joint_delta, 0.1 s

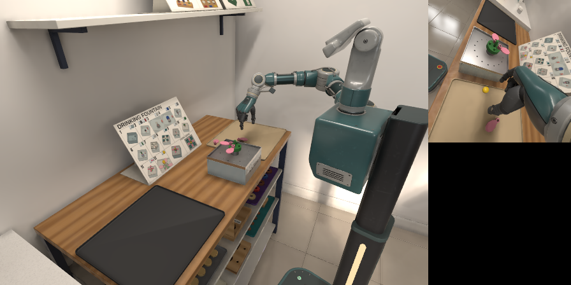R joints 102 52 -102 90 125 -67 -53, 539 -157 1036, -4 -6 -100, 10 99 -6, 47, tips 15 5 126, 15 89 125, 6 43 75, -10 41 66, -21 39 59. Torso joints 707. Base. Camera -127 785 1565, 61 -63 -48, -73 -68 -3

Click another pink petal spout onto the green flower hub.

R517495480506458522602493t500502498i500487500m500500501r500500500l500500500 B500500500
